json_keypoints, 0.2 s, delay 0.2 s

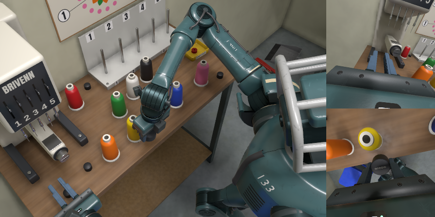R 402 -183 80, 11 -11 -99, -69 -73 1, 46. L 636 24 130, 72 -70 0, -70 -72 1, 19. Base. Camera 345 351 901, 2 -61 -79, -100 -2 0
{"right": {"points": [389.3, -169.6, 198.1, 425.0, -159.1, 79.3, 379.8, -207.0, 79.7]}, "left": {"points": [550.3, 107.8, 130.1, 623.0, 10.4, 130.6, 649.9, 38.1, 130.4]}, "base": [0.0, 0.0, 0.000]}

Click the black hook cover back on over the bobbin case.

{"right": {"points": [400.8, -63.2, 195.0, 469.1, -90.5, 96.5, 432.4, -129.2, 96.2]}, "left": {"points": [606.2, 170.6, 141.4, 668.9, 62.9, 141.9, 715.9, 111.3, 141.4]}, "base": [-0.1, 0.0, 0.000]}
